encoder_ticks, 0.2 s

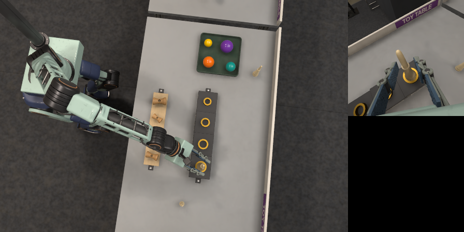R joints 46 41 28 85 -44 14 -154, 716 -328 150, 68 -25 -69, -34 -94 1, 42. Torso joints 290. Base. Camera 609 -371 1499, -3 17 -98, 99 13 0
2572,2515,2367,3017,1552,2210,295,42,290,0,0,2048

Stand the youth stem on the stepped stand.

2575,2507,2367,3029,1553,2206,297,42,290,0,0,2048
